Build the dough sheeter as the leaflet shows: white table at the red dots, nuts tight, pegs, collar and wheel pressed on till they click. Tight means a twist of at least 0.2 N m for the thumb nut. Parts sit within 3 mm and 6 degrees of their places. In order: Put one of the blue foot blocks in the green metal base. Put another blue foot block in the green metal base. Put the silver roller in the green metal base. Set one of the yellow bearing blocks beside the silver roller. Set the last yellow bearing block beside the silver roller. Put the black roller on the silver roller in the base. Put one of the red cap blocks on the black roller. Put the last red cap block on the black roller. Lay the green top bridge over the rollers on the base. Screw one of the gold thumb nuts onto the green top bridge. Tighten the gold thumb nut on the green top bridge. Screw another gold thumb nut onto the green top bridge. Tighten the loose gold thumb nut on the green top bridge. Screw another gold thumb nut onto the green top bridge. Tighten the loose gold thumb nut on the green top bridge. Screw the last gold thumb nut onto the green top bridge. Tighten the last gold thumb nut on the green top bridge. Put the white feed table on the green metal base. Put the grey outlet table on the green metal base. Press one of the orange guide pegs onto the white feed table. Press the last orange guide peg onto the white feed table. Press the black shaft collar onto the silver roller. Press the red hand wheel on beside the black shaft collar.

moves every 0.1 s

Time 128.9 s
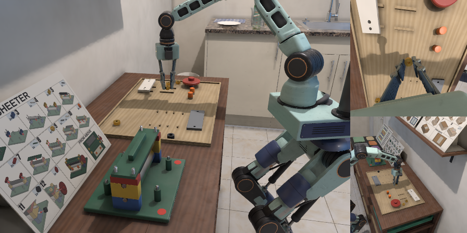C526 R492615567500600501598500521024e573512559

R492489447500482500500e496496488
R492489446500482500500e494497487
R492489447500482500500
R492489447499482500500
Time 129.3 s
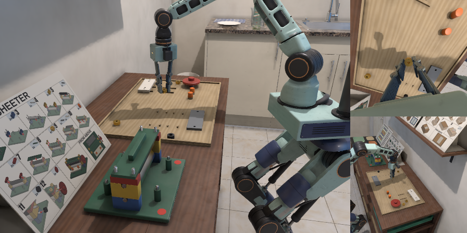C526 R489610544500600501588500547024e571510552

R492489447499482499500
R492489447500481500500
R492489447500481500500
R493489448500482500500
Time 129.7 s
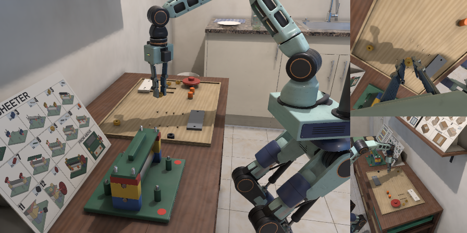C526 R485605521500600501572499570024e566510545

R493489448499482500500
R492489446499482500500
R492489447500482500500
R492489446500482500500
